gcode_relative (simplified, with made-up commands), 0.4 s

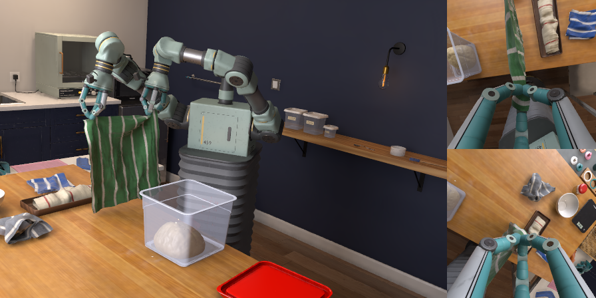R 622 -299 1268, 24 -14 -96, -35 -93 5, 0, tips 0 -9 146, 4 1 143, -6 6 145. L 406 -184 1260, 22 -12 -97, -13 -99 9, 0, tips 0 9 144, 6 0 143, -8 -4 144. Base. Camera 1930 513 1579, -94 -25 -25, -28 96 9

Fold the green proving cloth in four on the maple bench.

T1 G91 G1 X14.9 Y27.0 Z3.0
T2 G91 G1 X14.7 Y26.7 Z-4.3 A0.0 B0.0 C0.0 S0.0
